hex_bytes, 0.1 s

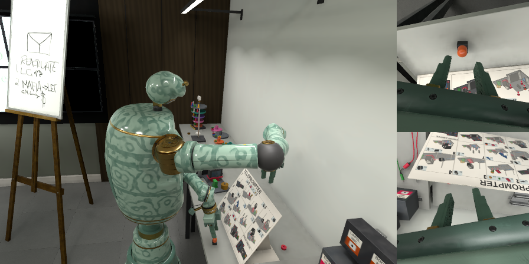R 329 560 964, 0 100 0, -52 0 85, 34. L 114 850 946, 25 97 -5, 23 -1 97, 41. Base. Camera 919, 1 35 94, 100 -4 0

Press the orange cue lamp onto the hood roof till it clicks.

800800800800800800B038007FB80C800800800A0C800800800
